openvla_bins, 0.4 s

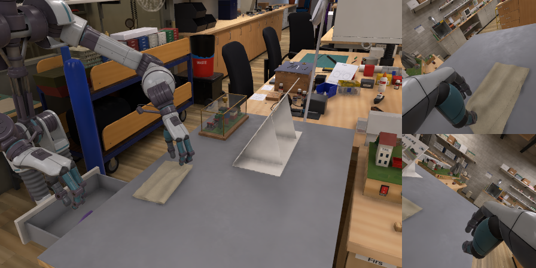R -347 176 829, 27 90 33, 88 -10 -45, 24, tips 21 36 153, 30 80 155, 6 80 154. L -89 90 1188, 4 90 43, -65 -31 70, 44, tips 21 -26 154, 30 -90 154, 6 -90 155. Base. Camera 1506, -3 -90 -44

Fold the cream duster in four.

128 128 128 128 128 128 51 128 128 128 128 128 128 128 128 128 133 135 141 126 93 111 94 128 128 128 128 128 128 128 128 128 128 128 128
